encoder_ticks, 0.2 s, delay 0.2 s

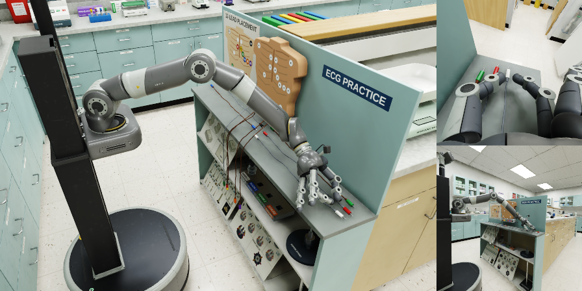R joints 26 66 -8 66 113 -49 35, 673 -585 820, 6 -86 -50, -98 -14 12, 14, tips 0 -20 175, 30 120 162, 0 17 177, -30 124 157. Torso joints 680. Base. Camera 5 -1159 1580, 33 76 -56, 91 -42 -2
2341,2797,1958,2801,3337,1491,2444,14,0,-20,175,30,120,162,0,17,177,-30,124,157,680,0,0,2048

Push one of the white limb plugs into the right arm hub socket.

2364,2847,1950,2752,3305,1530,2441,16,0,-21,176,30,125,158,0,19,178,-30,125,157,680,0,0,2048
